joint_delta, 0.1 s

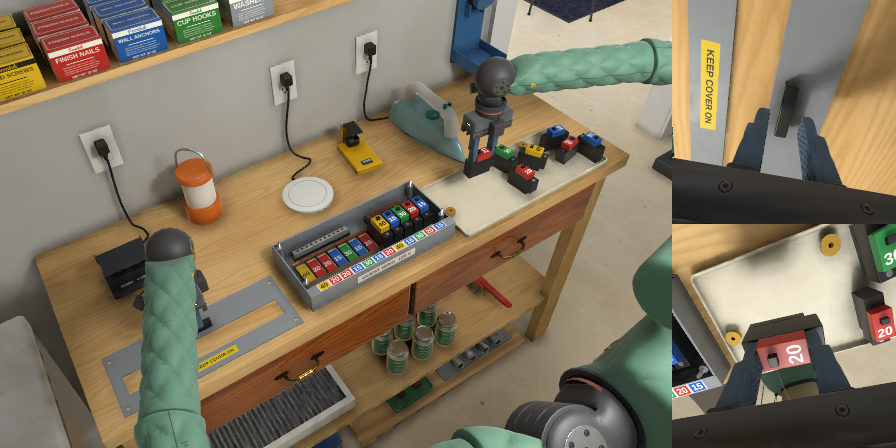R joints 118 47 -102 114 -69 90 -108, 677 -178 144, 0 0 -100, -13 -99 0, 41. L joints 126 73 -123 100 -80 90 -69, 713 587 55, 0 0 -100, 100 -4 0, 28. Torso joints 511. Base. Camera -66 719 1066, 59 -37 -72, -56 -83 -3

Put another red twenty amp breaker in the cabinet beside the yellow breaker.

R515444498478520491663491 L499499500499500499499500 T501 B500500500
